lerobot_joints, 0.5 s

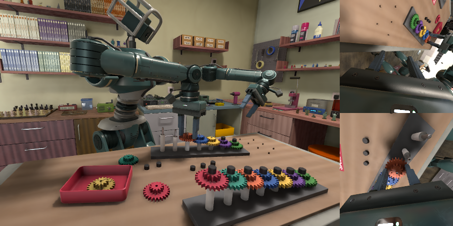R joints 89 40 -95 104 -92 84 -20, 447 -149 85, 1 1 -100, -100 9 0, 46. L joints 89 15 -103 18 141 -104 -26, 585 181 136, -33 -59 -74, -38 -64 67, 60. Torso joints 430. Base. Camera 697 -660 278, -53 82 -20, 84 55 2
{"right_j1.pos": 89.4, "right_j2.pos": 39.7, "right_j3.pos": -95.1, "right_j4.pos": 104.4, "right_j5.pos": -91.9, "right_j6.pos": 84.4, "right_j7.pos": -19.9, "right_grip.pos": 42, "left_j1.pos": 88.7, "left_j2.pos": 15.5, "left_j3.pos": -103.5, "left_j4.pos": 17.8, "left_j5.pos": 140.7, "left_j6.pos": -103.7, "left_j7.pos": -25.5, "left_grip.pos": 55, "t1.pos": 430.2, "forward.pos": 0.0, "left.pos": 0.0, "turn_left.pos": 0.0}

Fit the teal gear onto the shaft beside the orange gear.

{"right_j1.pos": 93.0, "right_j2.pos": 41.6, "right_j3.pos": -92.6, "right_j4.pos": 106.5, "right_j5.pos": -88.2, "right_j6.pos": 88.3, "right_j7.pos": -20.0, "right_grip.pos": 42, "left_j1.pos": 88.8, "left_j2.pos": 15.7, "left_j3.pos": -103.5, "left_j4.pos": 18.2, "left_j5.pos": 140.7, "left_j6.pos": -103.6, "left_j7.pos": -25.4, "left_grip.pos": 55, "t1.pos": 430.2, "forward.pos": -0.1, "left.pos": -0.1, "turn_left.pos": 0.0}
